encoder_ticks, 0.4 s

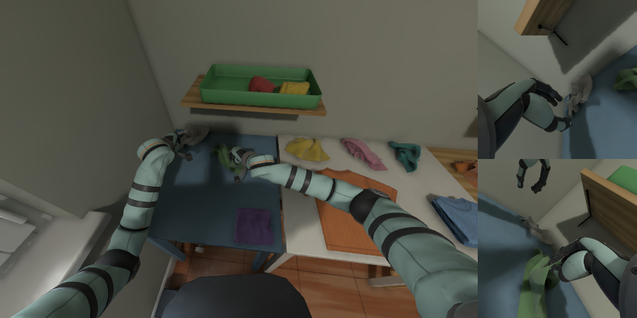R joints 54 33 -58 95 24 -54 70, 581 -8 848, 36 18 -91, 81 42 41, 0, tips 14 39 102, 20 45 105, 3 44 104. L joints 32 13 -6 104 17 -84 49, 610 213 902, 37 5 -93, -92 -13 -38, 35, tips 13 -16 105, 18 -63 105, 3 -63 105. Torso joints 232. Base. Head -3 41. Camera 148 -4 1354, 65 -4 -76, -5 -100 1
2662,2418,1392,3127,2317,1430,2839,0,14,39,102,20,45,105,3,44,104,2417,2191,1984,3230,2243,1094,2601,35,13,-16,105,18,-63,105,3,-63,105,232,0,0,2048,2016,2517

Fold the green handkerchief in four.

2662,2423,1404,3153,2331,1396,2852,0,15,52,96,17,33,99,4,41,102,2418,2191,1984,3230,2243,1093,2601,35,13,-15,105,18,-63,105,3,-63,105,232,0,0,2048,2016,2517
